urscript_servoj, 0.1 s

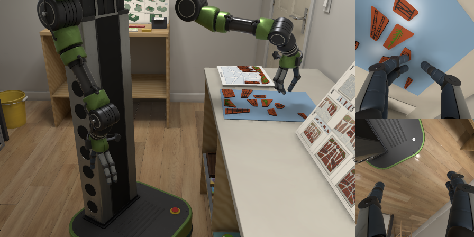R joints 2 -26 58 8 -63 13, 58 -219 650, 12 -9 -99, 94 -32 14, 126, tips 0 -75 146, 12 74 147, -12 74 147. L joints 6 6 80 -35 -64 -118, 530 328 891, 0 0 -100, 51 86 0, 24, tips 0 21 145, 12 -20 147, -12 -20 146. Torso joints 804. Base. Camera 804 -941 1347, -46 77 -43, 85 52 1
servoj([0.0284, -0.4537, 1.0063, 0.1366, -1.1029, 0.2215]) # right
rq_move(0) # right
set_thumb([0.000, -0.075, 0.146]) # right
set_index([0.012, 0.074, 0.147]) # right
set_middle([-0.012, 0.074, 0.147]) # right
servoj([0.1088, 0.1065, 1.3914, -0.6128, -1.1146, -2.0540]) # left
rq_move(207) # left
set_thumb([0.000, 0.021, 0.145]) # left
set_index([0.012, -0.020, 0.147]) # left
set_middle([-0.012, -0.020, 0.146]) # left
set_torso([0.804])
set_base([0.000, 0.000, 0.0000])

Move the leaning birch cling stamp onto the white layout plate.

servoj([0.0176, 0.2390, 1.2099, -0.5527, -0.9705, -2.1925]) # left
rq_move(206) # left
set_thumb([0.000, 0.022, 0.145]) # left
set_index([0.012, -0.021, 0.147]) # left
set_middle([-0.012, -0.020, 0.147]) # left
set_base([0.000, 0.000, -0.0002])
